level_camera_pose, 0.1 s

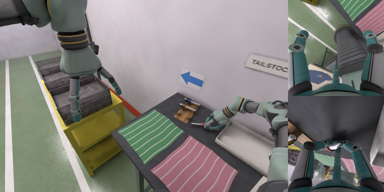R 402 647 543, -42 89 17, -16 11 -98, 14, tips 0 -20 145, 8 9 148, -7 11 147. L -158 236 308, 0 100 0, 92 0 39, 142, tips 0 82 147, 71 -41 147, -71 -41 147. Base. Camera 670, 0 60 80, 100 0 0
R601662386458589517484511402014t500500500i500500500m500500500 L460559327500600500592500539142t500500500i500500500m500500500 B500500500

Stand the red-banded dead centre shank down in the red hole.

R600659386469594514486510401000t500523487i492481491m507480491
